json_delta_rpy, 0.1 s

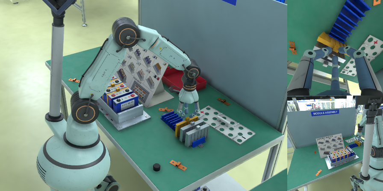R 418 -158 123, 1 0 -100, 100 1 1, 21, tips 0 -18 146, 16 9 146, -16 9 146. Base. Camera -502 -1191 1153, 45 70 -56, 84 -54 0

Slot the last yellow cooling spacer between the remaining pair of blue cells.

{"arm": {"position": {"x": -0.2, "y": 0.0, "z": -5.1}, "rotation": {"roll": 0.1, "pitch": 0.0, "yaw": -0.6}}}
